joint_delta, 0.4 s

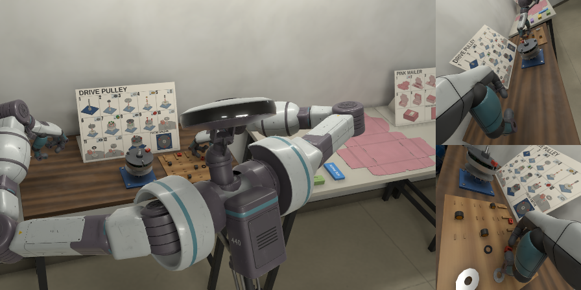R joints 122 81 -116 114 79 -31 1, 626 -389 13, 3 1 -100, 82 56 2, 7, tips 24 39 133, 26 78 135, 8 54 93. L joints 86 42 -43 87 90 -84 -43, 784 217 151, 0 0 -100, -22 98 0, 17, tips 24 -32 134, 26 -84 135, 9 -55 93. Torso joints 426. Camera -622 759 1326, 58 -57 -59, -62 -77 13

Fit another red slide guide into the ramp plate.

R500500500500500500500493t500507500i500492500m500500500 L500500500500500500500501t500501500i500500500m500500500
